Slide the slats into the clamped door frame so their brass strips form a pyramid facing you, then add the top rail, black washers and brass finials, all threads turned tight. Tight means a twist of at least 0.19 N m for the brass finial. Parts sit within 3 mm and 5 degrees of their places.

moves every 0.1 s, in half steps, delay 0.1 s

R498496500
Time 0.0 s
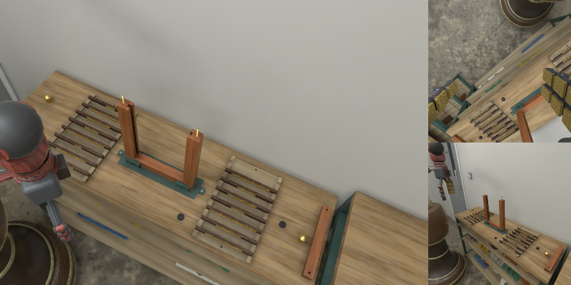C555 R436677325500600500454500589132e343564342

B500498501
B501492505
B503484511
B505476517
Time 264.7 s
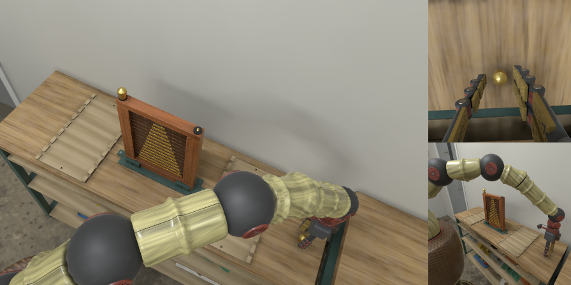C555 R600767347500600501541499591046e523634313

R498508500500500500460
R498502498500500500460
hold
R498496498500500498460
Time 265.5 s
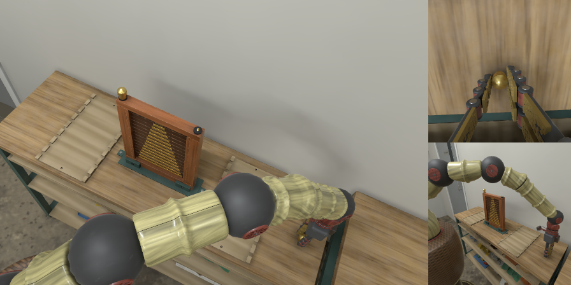C555 R600769347501600501541499591024e523635313

R496472500
R494448502
R482428509500492500500
R461430514500480502500
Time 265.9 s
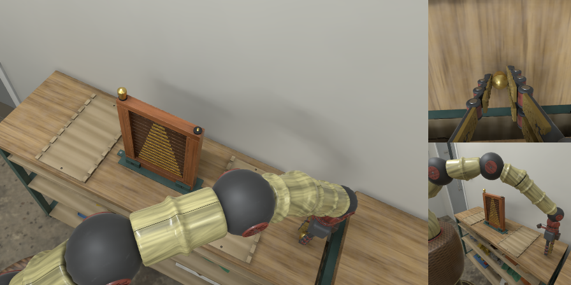C555 R600763347501600501541499591024e522631313

R445426525500470500500
R434422533500464500500
R428418535498462500500
R426420534498460502500
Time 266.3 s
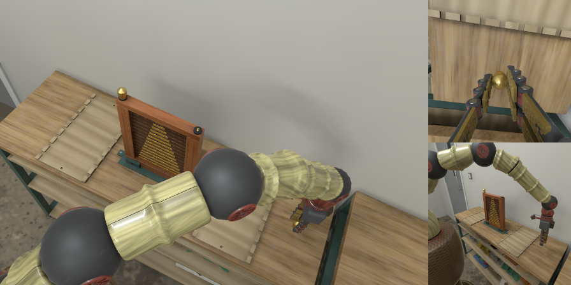C555 R588748353501600501520499598024e513617314

R426420532500460502500
R426420532500460502500
R426418532500462502500
R426418534500462502500
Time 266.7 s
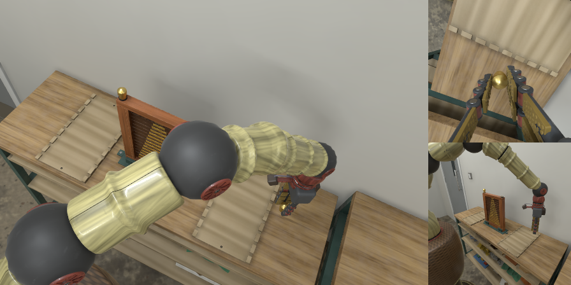C555 R574733359501600501493500600024e501603315

R426420536500460502500
R428420535500460502500
R428420535500460502500
R426418534500460502500
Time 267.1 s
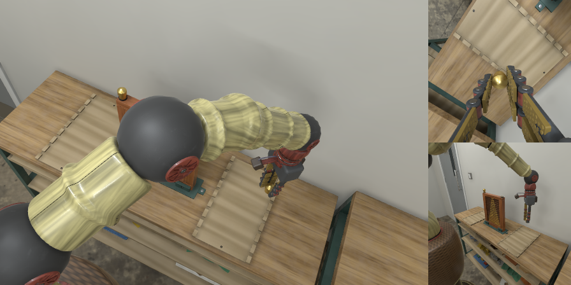C555 R560717366501600501466500594024e489592315

R426418534500462500500
R426418534500462500500
R426420534500460502500
R426420534500460502500
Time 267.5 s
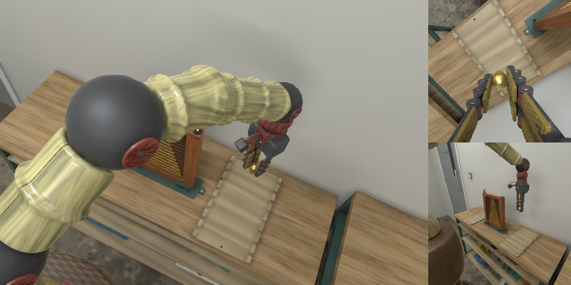C555 R545702373501600501442500581024e476582313

R428420535500460502500
R426420534500462502500
R428424533500460502500
R432428533500462500500
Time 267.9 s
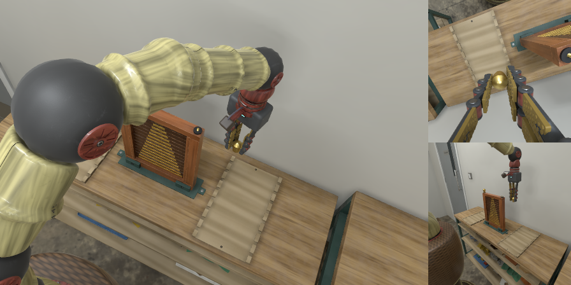C555 R529685381500600501420500560024e463574310

R432440531500464500500
R430456533500468502500
R422474536500468502500
R420488538500468502500
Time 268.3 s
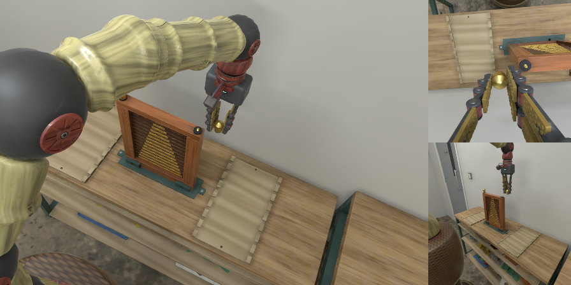C555 R517676387500600501409500542024e457571308

R440506529500478500500
R467516514500488500500
R490514502
R500504498
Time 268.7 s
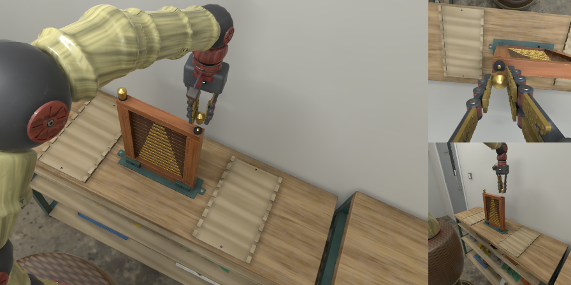C555 R507678393501600500404501528024e453571310

hold
hold
hold
hold
R500496496
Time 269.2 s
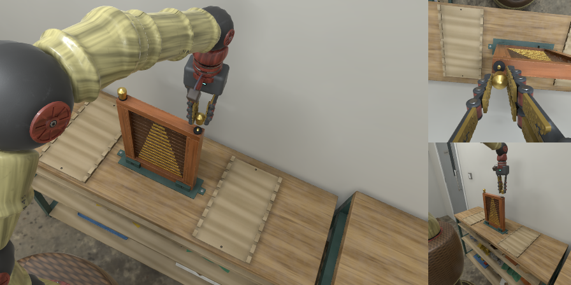C555 R507679393500600500404500529024e453571310

hold
hold
hold
R500498496
R498500492
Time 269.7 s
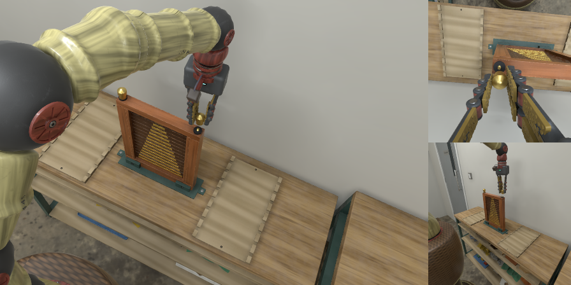C555 R507678393500600500404500529024e453571310

R497502488
R497504486
R497504486
R498504490
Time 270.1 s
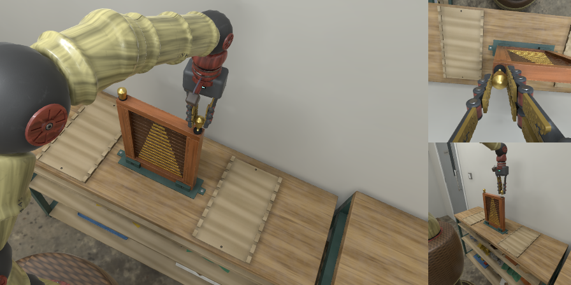C555 R507680391500600500404500529024e453571309

R498502494
R500504496
R500504498
R500506498
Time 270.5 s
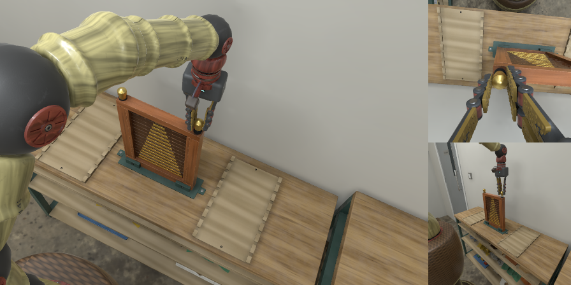C555 R507681390500600500404500529024e453571309

R498506498
R500496498
R500492498
hold
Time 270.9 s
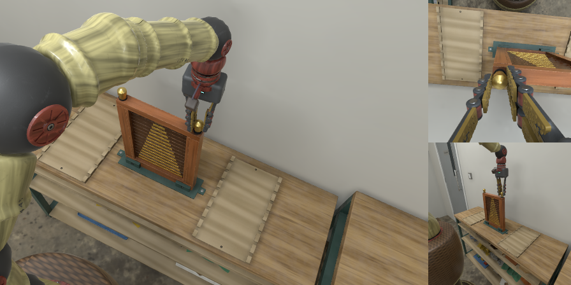C555 R507682390500600500404500529024e453571309

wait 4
R500494496
R500492496
R498492498
R498492498500500502500
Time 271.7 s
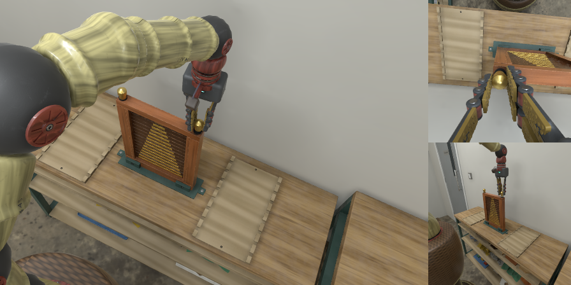C555 R507682390500600500404500529024e453571309

R498498498
R500502498
R500508498
R500506498
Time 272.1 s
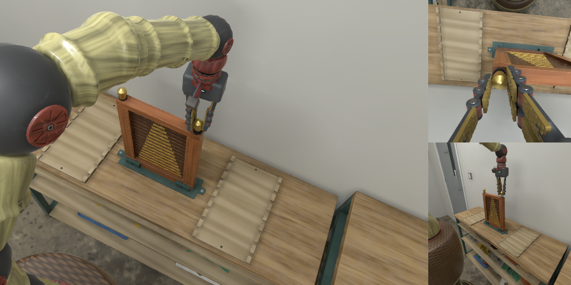C555 R506682390499600500404499529024e453571309

R500504496
hold
R500496498
hold
hold
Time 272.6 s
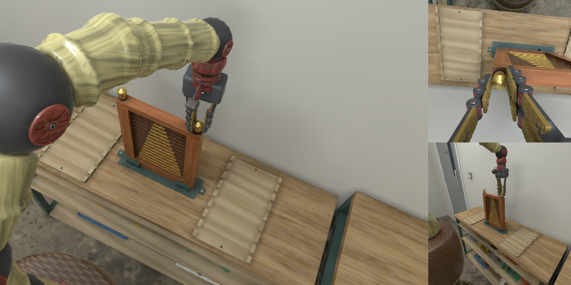C555 R506683390499600500404500529024e454571310

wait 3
R500496496500544500500
R500496496500588500500
R500496496500612500500
R498496498500612500500
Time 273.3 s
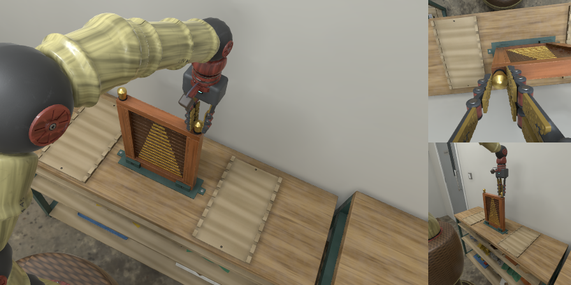C555 R506683390499600500416500555024e453571310

R498496498498612500500
R498496498498612500500
R498496498498612500500
R498496498500612498500
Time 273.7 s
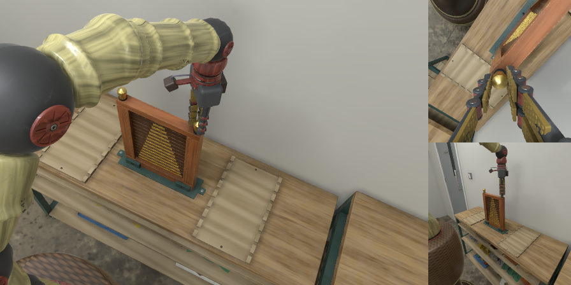C555 R507683390499600500489500599024e454571310

R498496500500612498500
R498496500498612500500
R498496500500612500500
R498496500500612500500
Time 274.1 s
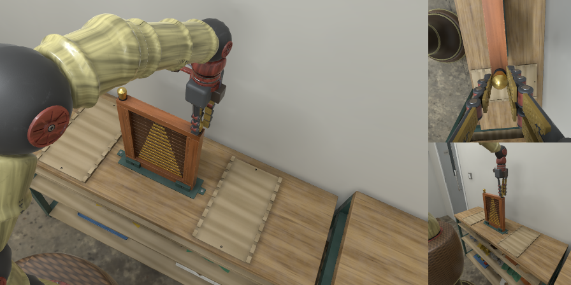C555 R507683390500600500555500584024e453571310

R500496500500612500500
R500496502500614500510
R500496502500614500508
R500496502500598500500
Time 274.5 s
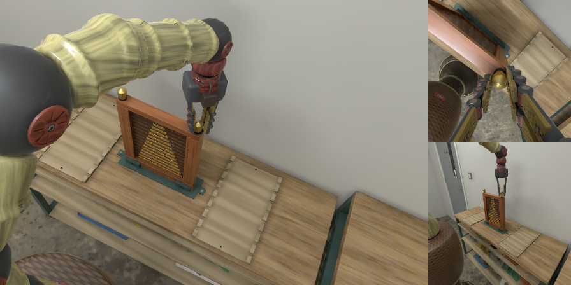C555 R506683389500600500598500520024e453571310

R502496500500522500500
R500498496500440500500
R498496496502392500500
R498496496502382500500
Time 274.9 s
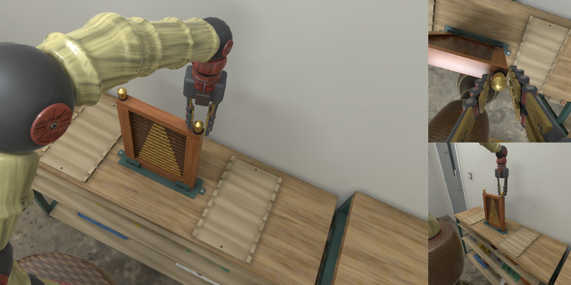C555 R507683390500600500600500510032e453571310

R498496496500380500500
R500498498500380500500
R500498498500382500500
R500498498500382500500
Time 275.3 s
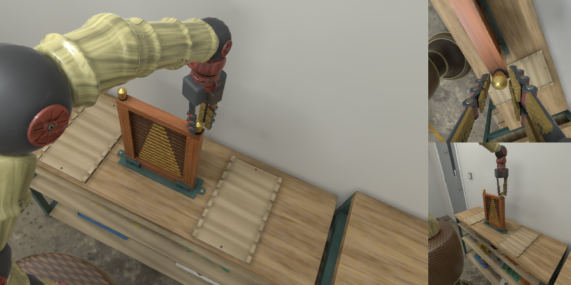C555 R506683390500600500559500580032e453571310

R500496496500382500500
R500496498500380502500
R500496498500380502500
R500498498500382500500
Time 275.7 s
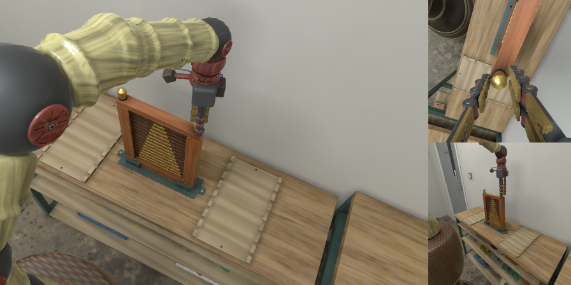C555 R506683390500600500491500600032e453571310

R500498498502382500500
R498496498502382500500
R498496496500382500500
R500496496500382500500
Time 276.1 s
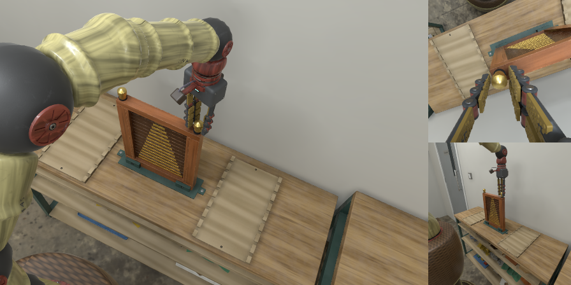C555 R506683390500600500420500560032e453571310

R500498498500380500500
R500498498500380500500
R500498498500382500500
R500496498502388500500
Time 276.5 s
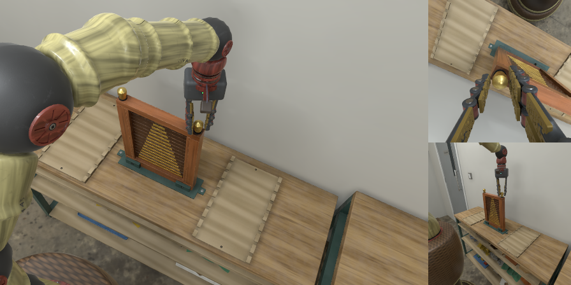C555 R506683390500600500402500481032e453571310

R500496498502412500500
R498496496500440500500
R498498496500456500500
R500498498500460500500
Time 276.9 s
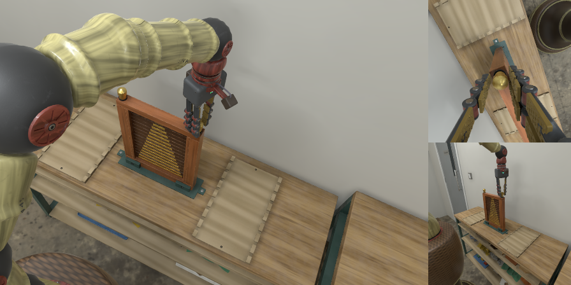C555 R506683390500600500432500427032e453571310

R500498498500462500500
R500496498500458500482
R500496498500430500500
R500496498502410500500
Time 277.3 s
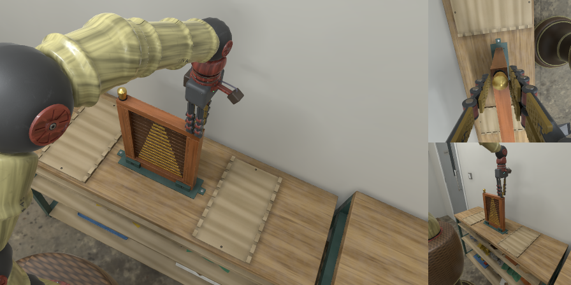C555 R506683390500600500460500408032e453571310

R498496498502432500500
R498496496500470500500
hold
R500498498
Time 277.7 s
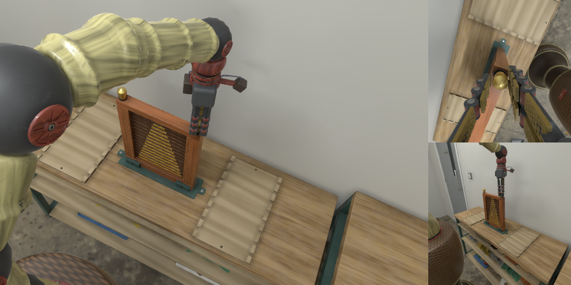C555 R506683390500600500499500400025e453571309

hold
hold
R500498498500548500500
R500498498500594500500
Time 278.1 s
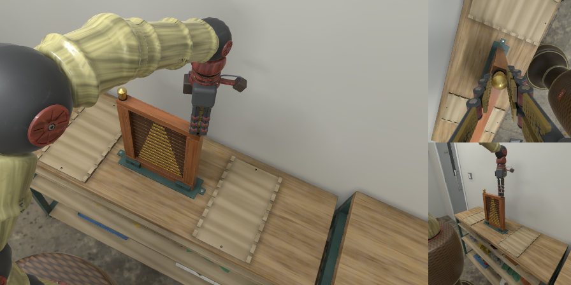C555 R506683390500600500499500400024e453571310

R500498498500618500500
R500498498500618500500
R500498498500618500500
R500498500500618500500
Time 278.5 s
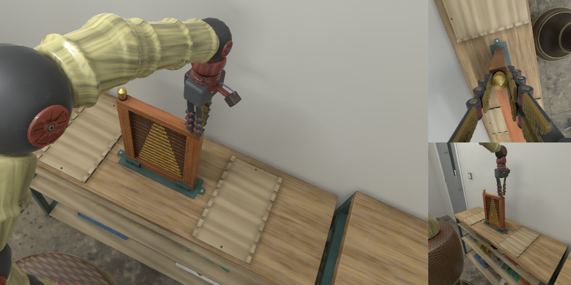C555 R506683390500600500433500426024e453571309

R500498500500618500500
R500498500500618500500
R500498500500618500500
R500498500500620500500
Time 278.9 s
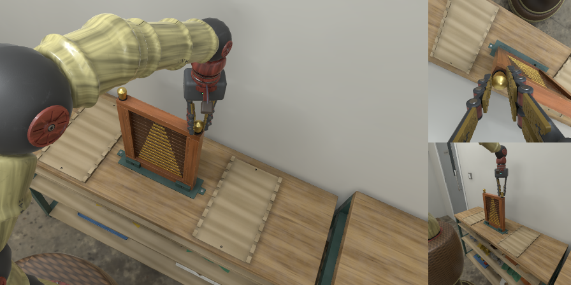C555 R506683390500600500400500500024e453571310

R500498500500620500500
R500498500500618500500
R500498500500618500500
R500498500500620500500
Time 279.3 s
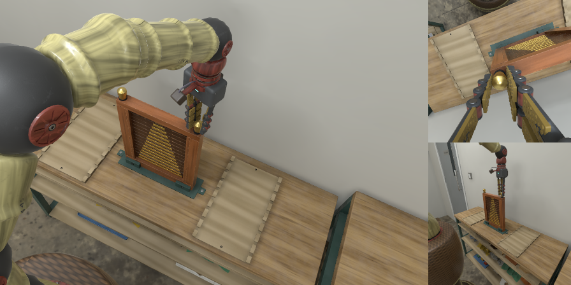C555 R506683390500600500432500574024e454571310

R500496500500620498500
R500496500500618498500
R500496500500618498500
R500496500500618500500
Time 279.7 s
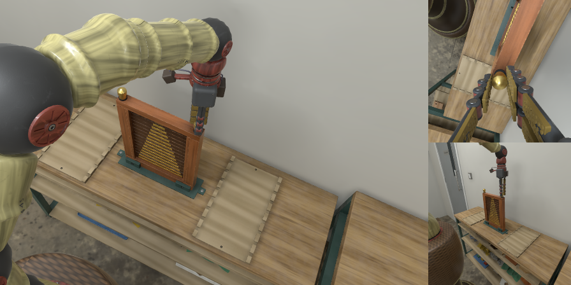C555 R506683390500600500519500598024e453571310

R502496500500618500500
R502496500500620500500
R502496500500620500500
R500496500500618500510
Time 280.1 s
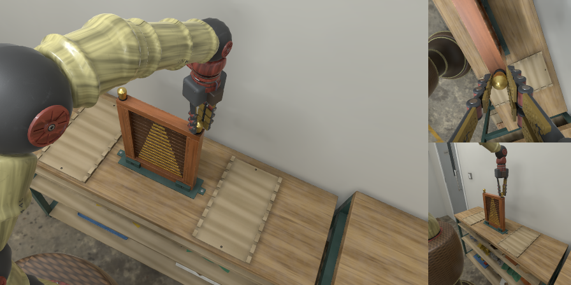C555 R506683390500600500580500560024e454571310

R500496500500618500508
R500496498500608500500
R500496498500558500500
R500496498500500500500
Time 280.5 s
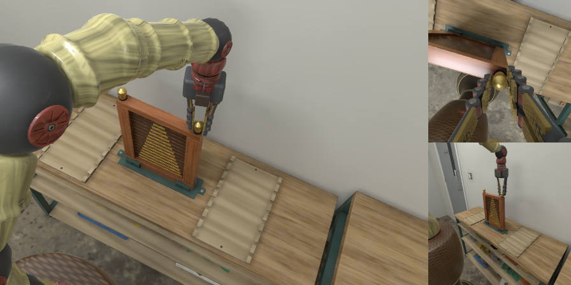C555 R506683390500600500599500484027e453571310

R500496496500468500500
R500496496500460500500
R500498496500460500500
R500498498500454500500
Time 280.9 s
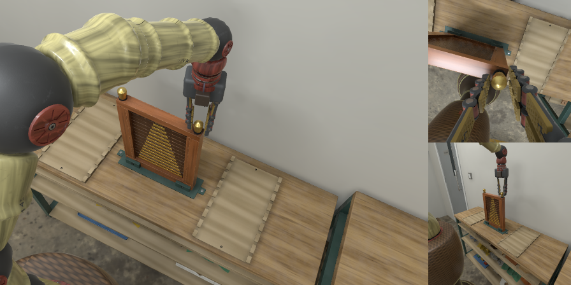C555 R506683390500600500600500493032e453571309

R498498498500430500500
R498496498500402500500
R498496498500386500500
R500496498502382500500
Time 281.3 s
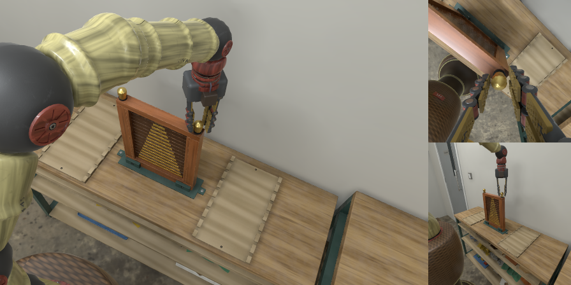C555 R506683390500600500587500550032e453571310

R500498498502382500500
R500498496500382500500
R500496496500380500500
R500496498500380500500
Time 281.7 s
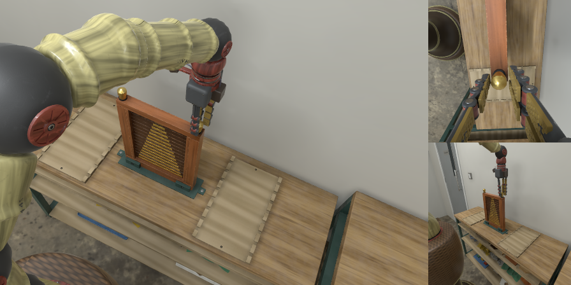C555 R506683390500600500522500598032e453571309

R500496498500382500500
R500498498500382500500
R500498498500382500500
R500498498500380500500
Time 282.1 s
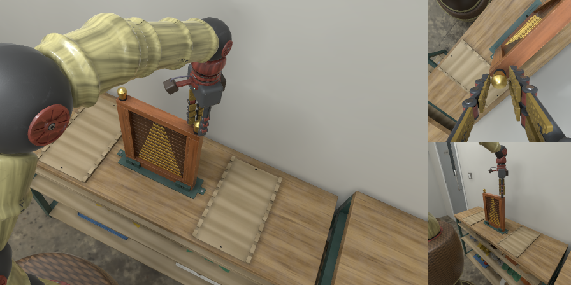C555 R506683390500600500442500582032e453571310

R498496498500380500500
R498496496500382500500
R500496496500382500500
R500498498500382500500
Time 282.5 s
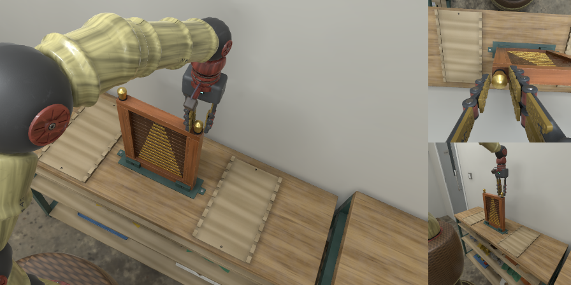C555 R506683390500600500403500522032e453571310

R500498498500382500500
R500498498500382500500
R500496498500380500500
R500496498500380502482
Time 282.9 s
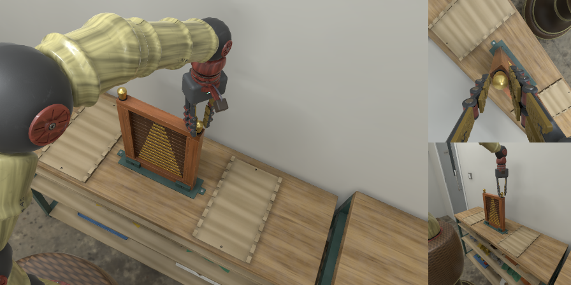C555 R506683390500600500418500443032e453571310

R498496498500382502500
R500498496502390500500
R500496498502428500500
R500496496500470500500
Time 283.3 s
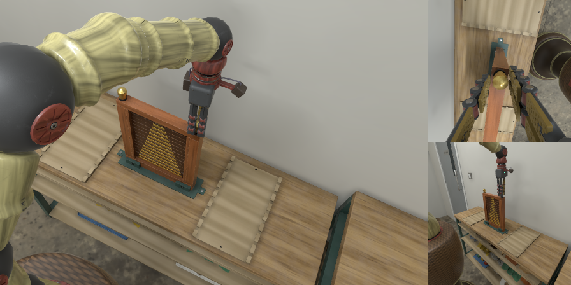C555 R506683390500600500485500401032e453571310

hold
hold
hold
hold
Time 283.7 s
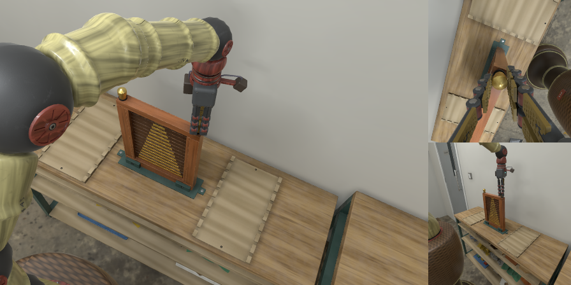C555 R506683390500600500499500400024e453571310

R500498498500546500500
R500498498500592500500
R500498498500618500500
R500498500500618500500
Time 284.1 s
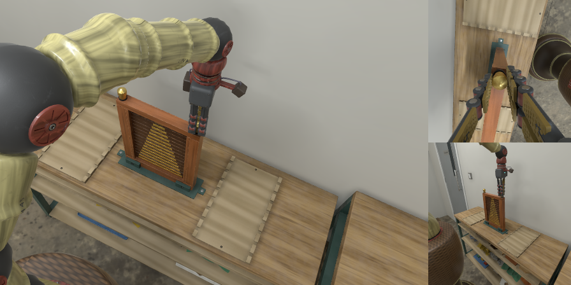C555 R506683390500600500469500405024e454571310

R500498500500618500500
R500498500500618500500
R500498500500620500500
R500498500500620500500
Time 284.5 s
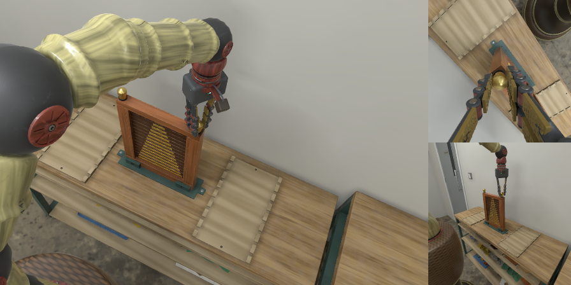C555 R506683390500600500405500469024e454571310

R500498500500618500500
R500498500500614500500
R500498500500588500500
R502498500500560500500
